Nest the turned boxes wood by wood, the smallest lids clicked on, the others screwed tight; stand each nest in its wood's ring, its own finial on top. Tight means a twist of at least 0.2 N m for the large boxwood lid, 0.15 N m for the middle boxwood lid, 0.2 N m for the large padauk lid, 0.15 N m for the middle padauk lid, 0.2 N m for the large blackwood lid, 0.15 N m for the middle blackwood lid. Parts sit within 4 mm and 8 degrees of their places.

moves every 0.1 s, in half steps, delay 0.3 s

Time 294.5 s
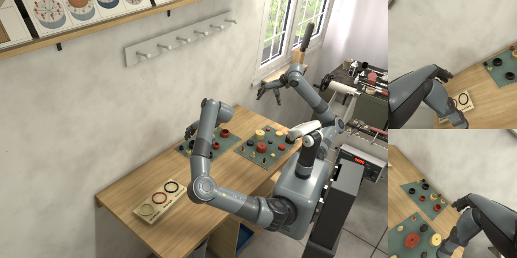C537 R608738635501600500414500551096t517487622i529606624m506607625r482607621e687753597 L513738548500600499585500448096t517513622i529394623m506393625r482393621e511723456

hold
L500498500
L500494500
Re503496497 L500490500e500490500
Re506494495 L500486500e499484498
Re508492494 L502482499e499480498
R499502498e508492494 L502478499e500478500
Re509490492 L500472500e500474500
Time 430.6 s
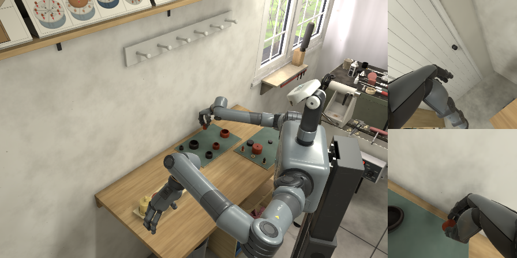C537 R525798660500600501430499572018t517529623i525563624m506564624r486542557e622754605 L476735435501600500575499566096t517513622i529394623m506393625r482393621e548690380

R541498415498416501500
R535496425498428501500
R527496442499444498500
R516496466499466498500
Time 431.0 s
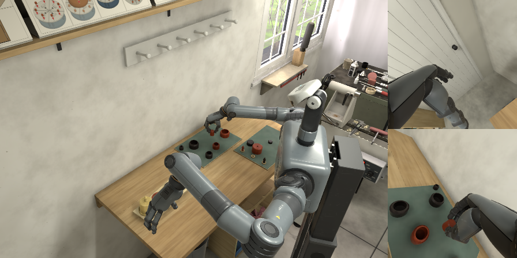C537 R536797641500600501401500516018t517529623i525563625m506564624r486542557e641744606 L476735435501600500575499566096t517513622i529394623m506393625r482393621e548690380

R508498488497486500500
R503500497497496500500
hold
hold
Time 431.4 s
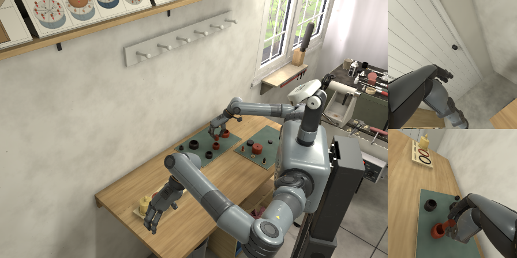C537 R541796630500600501402500481018t517529623i525563625m506564624r486542557e647739606 L476735435501600500575499566096t517513622i529394623m506393625r482393621e548690380

hold
R497518500
R497534500
R497534500
R500524500
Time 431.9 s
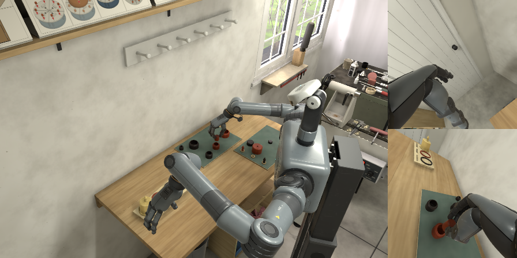C537 R541796630500600500402500481018t517529623i525563625m506564624r486542557e646740606 L476735435501600500575499566096t517513622i529394623m506393625r482393621e548690380

R500518500
R500514500
R500512500
R500510500
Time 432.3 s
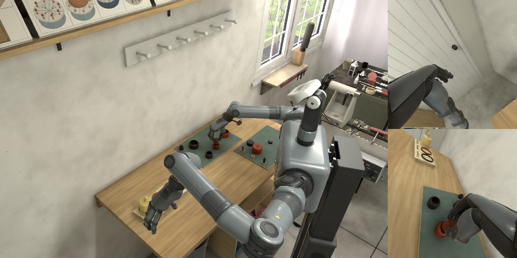C537 R540803630501600500402501481018t517529623i525563625m506564624r486542557e645742605 L476735435501600500575499566096t517513622i529394623m506393625r482393621e548690380

hold
hold
R502500499
hold
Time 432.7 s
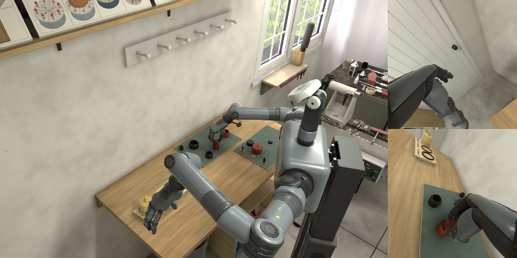C537 R540805630500600500402501481018t517529623i525563625m506564624r486542557e645743605 L476735435501600500575499566096t517513622i529394623m506393625r482393621e548690380

hold
R500508500t501512497i500493498m500494498
R500514500t500504499i500498499m500498499
R500512500t500499500i500501500m500501500
